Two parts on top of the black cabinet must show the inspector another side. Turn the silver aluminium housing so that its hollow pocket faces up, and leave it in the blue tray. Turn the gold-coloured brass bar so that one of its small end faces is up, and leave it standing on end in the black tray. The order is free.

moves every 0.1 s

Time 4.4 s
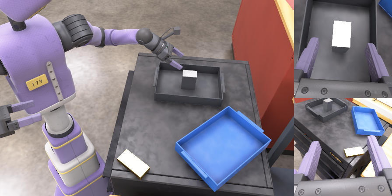C549 R428632356583518552555471422068e366672347 L532678457581558489487500401068e445668484

L498498500
L497498500
hold
L498499501
hold
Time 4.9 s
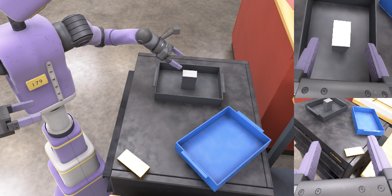C549 R428632356583518552555471422068e366672347 L532678457581558489487500401068e445668484

hold
L501507500e500498501
L504515499500499499500e501497502
L506522499e503499500
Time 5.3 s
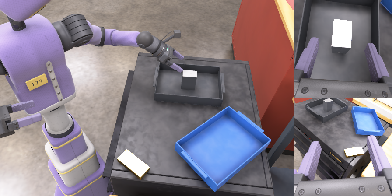C549 R428632356583518552555471422068e366672347 L534683457581557490488500401068e445667484

L509526499e506500499
L510527498e508502496
L511526498500499500500
L511524498
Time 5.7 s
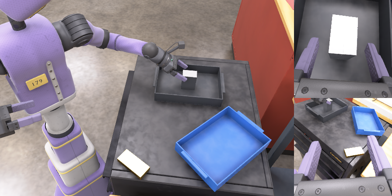C549 R428632356583518552555471422068e366672347 L539695456582557491489500401068e448669482

L510522499e511503494
L508519499e511499497
L506515499
L504509500
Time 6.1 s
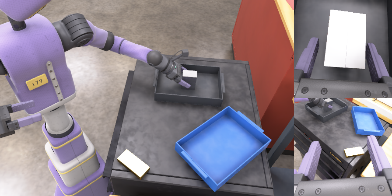C549 R428632356583518552555471422068e366672347 L543704455582557491489500401068e452670480

L502504500
L500502500
hold
hold
L498499501500500500460
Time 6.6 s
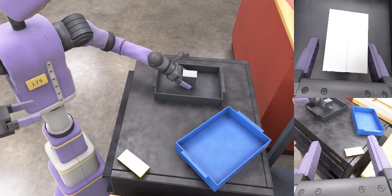C549 R428632356583518552555471422068e366672347 L544705455582557491489500401068e453670479

hold
hold
hold
hold
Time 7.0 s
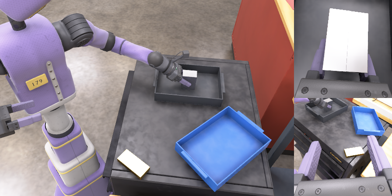C549 R428632356583518552555471422068e366672347 L544705455581557491489500401040e453670480

hold
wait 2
L498491498
L498483495
L496475489500499499500
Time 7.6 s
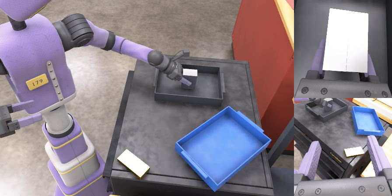C549 R428632356583518553555471422068e366672347 L544702454581558491489500401040e453669480

L494470482
L493469474500498500500
L492472466499497500500e514508486
L492477461499497499500e516511480
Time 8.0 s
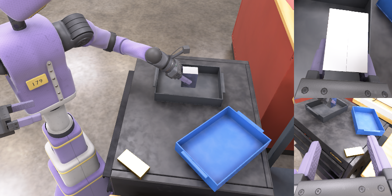C549 R428632356583518552555471422068e366672347 L541690443582558494492500400040e457670478

L491483458500497499500e519510476
L490491457500496500500
L490500457499496500500
L490509458499497499500
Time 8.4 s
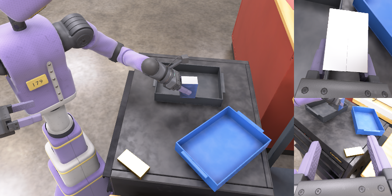C549 R428632356583518552555471422068e366672347 L538687424582558499499500400040e464675466

L490516460499497500500
L491520464500498500500e499513465
L491521469500498500500e496512469
L492517476e497508476
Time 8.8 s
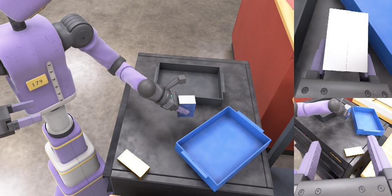C549 R428632356583518552555471422068e365672347 L535695408582557503503501400040e465680452

L494512484
L496506492
hold
hold
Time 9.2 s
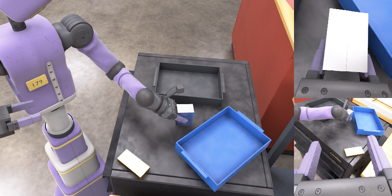C549 R428632356583518552555471422068e365672347 L534699403582558503503500400040e464682448

L499499501500499499500
hold
L498498500
L498498500
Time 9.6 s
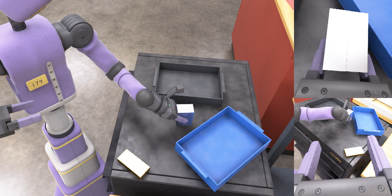C549 R428632356583518552555471422068e366672347 L534699403582557504504500400040e464682448

L498502501
L498507501
L497509501
L497510501
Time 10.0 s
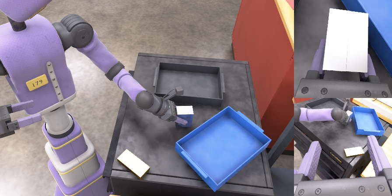C549 R428632356583518552555471422068e366672347 L534703403582557504504500400040e463682448

L498508501
L498505501
L498502501
L498501501
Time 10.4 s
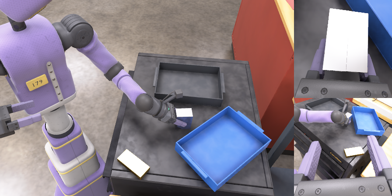C549 R428632356583518552555471422068e366672347 L534706403582557504504500400040e462683448

hold
L498500500499500500500
hold
hold
L499500500500500500528
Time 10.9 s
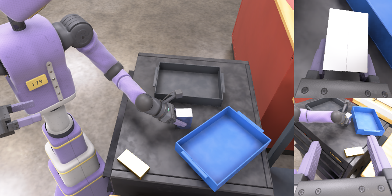C549 R428632356583518553555471422068e366672347 L534706403582557503504500400040e462683448

hold
hold
L499499501
hold
hold
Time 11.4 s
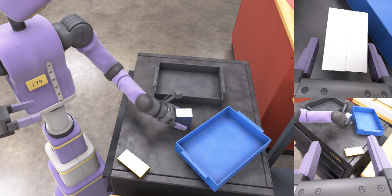C549 R427632356583518552555471422068e366672347 L534706403582557503504500400068e462683448

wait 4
L500499501
hold
hold
L499499501
hold
L498498501
